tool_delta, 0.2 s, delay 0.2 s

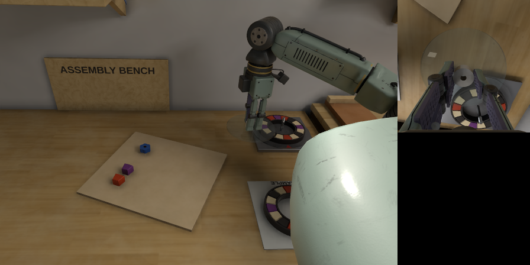R 164 448 717, 0 100 0, -23 0 97, 30. Base. Camera 543, 2 57 82, 100 -3 0

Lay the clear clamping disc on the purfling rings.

R409528491500500480491
